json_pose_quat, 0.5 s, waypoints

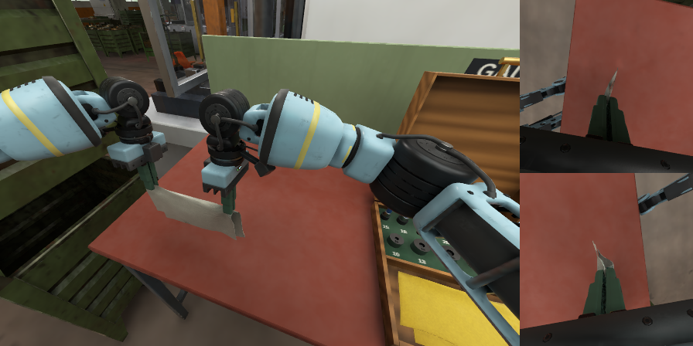R 449 69 175, -17 6 -98, -93 32 18, 2. L 524 275 175, -16 5 -99, 94 -31 -17, 3. Base. Head 0 41. Camera 175 0 517, 75 0 -66, 0 -100 0
{"right": {"position": [0.449, 0.069, 0.175], "rotation": [0.052, 0.577, -0.811, -0.074], "gripper": 0.002}, "left": {"position": [0.524, 0.275, 0.175], "rotation": [0.067, -0.808, -0.584, 0.052], "gripper": 0.003}, "base": [0.000, 0.000, 0.000], "head": [-0.001, 0.720]}

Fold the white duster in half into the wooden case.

{"right": {"rotation": [0.053, 0.577, -0.811, -0.074], "gripper": 0.001}, "left": {"position": [0.524, 0.275, 0.174], "gripper": 0.005}, "base": [-0.006, -0.024, -0.050], "head": [0.001, 0.720]}
